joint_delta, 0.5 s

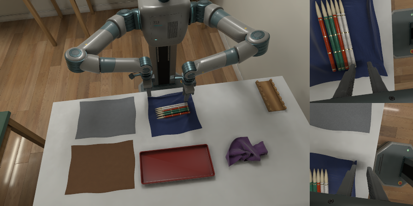R joints 102 39 -107 133 -90 76 4, 439 -153 903, 0 0 -100, -100 2 0, 30. L joints 102 25 -107 115 97 -75 -1, 510 66 912, -2 0 -100, -100 -3 2, 33. Torso joints 663. Base. Camera 1136 -133 1934, -51 1 -86, 11 99 -6

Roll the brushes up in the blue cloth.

L474411515367522489487503 B500500500
